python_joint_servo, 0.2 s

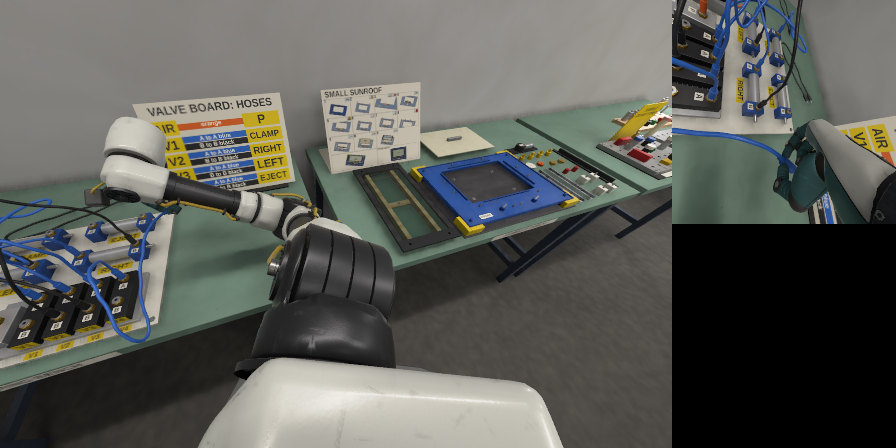R joints 22 48 117 35 -106 24, 445 -441 146, -18 -11 -98, 96 -24 -15, 2, tips 17 35 106, 19 57 108, 7 45 63, -10 43 55, -22 42 51. Torso joints 340. Base. Head -85 49. Camera 18 -83 577, 3 -65 -76, -100 -9 4
arm.servo_j([0.384, 0.841, 2.038, 0.618, -1.844, 0.423])
arm.gripper.move(0.002)
arm.move_thumb(0.017, 0.035, 0.106)
arm.move_index(0.019, 0.057, 0.108)
arm.move_middle(0.007, 0.045, 0.063)
arm.move_ring(-0.010, 0.043, 0.055)
arm.move_little(-0.022, 0.042, 0.051)
torso.move(0.340)
base.move(0.000, 0.000, 0.000)
head.move(-1.482, 0.853)

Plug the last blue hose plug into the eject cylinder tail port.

arm.servo_j([0.397, 1.042, 1.903, 1.016, -1.626, 0.514])
arm.gripper.move(0.000)
arm.move_thumb(0.020, 0.055, 0.094)
arm.move_index(0.023, 0.037, 0.093)
arm.move_ring(-0.010, 0.044, 0.055)
arm.move_little(-0.021, 0.042, 0.051)
